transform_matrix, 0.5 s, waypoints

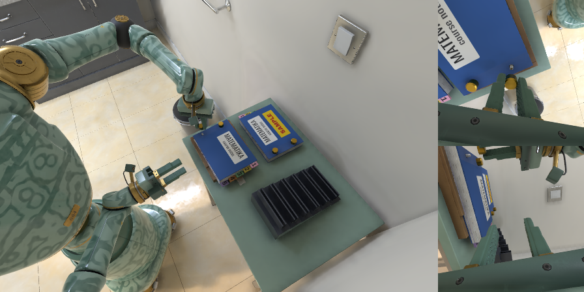R 402 207 129, 70 71 2, -8 5 100, 40. L 412 398 97, 0 0 -100, -100 -4 0, 18. Base. Camera 644 -59 750, -19 50 -85, 97 23 -8
right matrix: -0.704 -0.084 0.705 0.402 0.704 0.050 0.709 0.207 -0.095 0.995 0.024 0.129; gripper: 0.040
left matrix: 0.039 -0.999 0.004 0.412 -0.999 -0.039 0.004 0.398 -0.003 -0.004 -1.000 0.097; gripper: 0.018
base: 0.000 0.000 0.000

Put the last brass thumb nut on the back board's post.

right matrix: -0.697 -0.083 0.712 0.401 0.711 0.049 0.701 0.206 -0.093 0.995 0.025 0.130
left matrix: 0.030 -1.000 0.000 0.412 -1.000 -0.030 -0.001 0.388 0.001 0.000 -1.000 0.083; gripper: 0.000
